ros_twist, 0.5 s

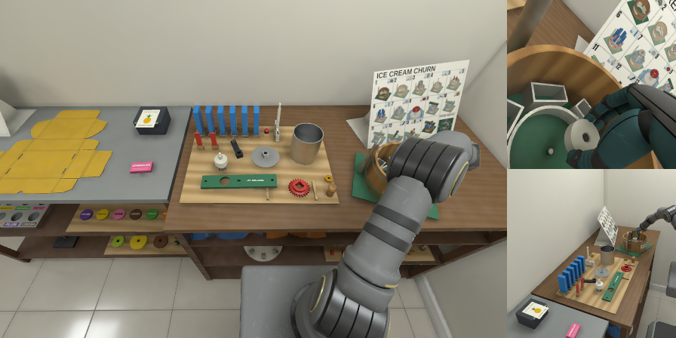R 487 -359 940, 1 -1 -100, 99 -16 2, 33, tips 13 17 104, 17 62 105, 4 63 105. Base. Head 0 52. Camera 15 158 1542, 61 0 -79, 0 -100 0

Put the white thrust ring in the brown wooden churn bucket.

twist: {linear: {x: 0.000, y: -0.001, z: -0.080}, angular: {x: 0.00, y: 0.00, z: 0.00}}
gripper: {position: 0.018}
thumb: {thumb_x: 0.000, thumb_y: 0.000, thumb_z: 0.000}
index: {index_x: 0.000, index_y: 0.000, index_z: 0.000}
middle: {middle_x: 0.000, middle_y: 0.000, middle_z: 0.000}
cmd_vel: {linear: {x: 0.000, y: 0.000}, angular: {z: 0.000}}
head: {pan: 0.00, tilt: 0.00}
